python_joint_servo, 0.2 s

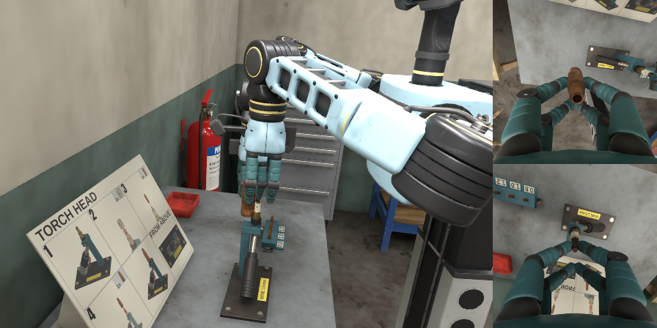R joints 110 11 -106 96 109 -77 -17, 412 30 237, 0 -1 -100, -12 99 -1, 3, tips 18 -9 130, 19 10 130, -19 5 128, -19 -5 128. L joints 106 63 -85 118 -75 103 -33, 401 237 325, 1 0 -100, 0 -100 0, 16, tips 19 17 130, 19 -15 130, -19 -5 130, -19 5 130. Torso joints 741. Base. Camera 435 858 602, -1 -94 -34, -100 -1 7
right.servo_j([1.929, 0.184, -1.847, 1.669, 1.903, -1.346, -0.290])
right.gripper.move(0.003)
right.move_thumb(0.018, -0.009, 0.130)
right.move_index(0.019, 0.010, 0.130)
right.move_middle(-0.019, 0.005, 0.128)
right.move_ring(-0.019, -0.005, 0.128)
left.servo_j([1.843, 1.101, -1.486, 2.065, -1.311, 1.795, -0.576])
left.gripper.move(0.016)
left.move_thumb(0.019, 0.017, 0.130)
left.move_index(0.019, -0.015, 0.130)
left.move_middle(-0.019, -0.005, 0.130)
left.move_ring(-0.019, 0.005, 0.130)
torso.move(0.741)
base.move(0.000, 0.000, 0.000)

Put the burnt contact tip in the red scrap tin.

right.servo_j([1.880, 0.164, -1.787, 1.660, 1.856, -1.389, -0.923])
right.gripper.move(0.000)
right.move_thumb(0.018, 0.010, 0.120)
right.move_index(0.019, -0.018, 0.112)
right.move_middle(-0.019, -0.017, 0.113)
right.move_ring(-0.019, 0.017, 0.113)
left.servo_j([1.844, 1.103, -1.485, 2.067, -1.310, 1.795, -0.575])
left.gripper.move(0.001)
left.move_thumb(0.019, -0.012, 0.114)
left.move_index(0.022, 0.027, 0.098)
left.move_middle(-0.019, 0.035, 0.094)
left.move_ring(-0.019, -0.035, 0.094)
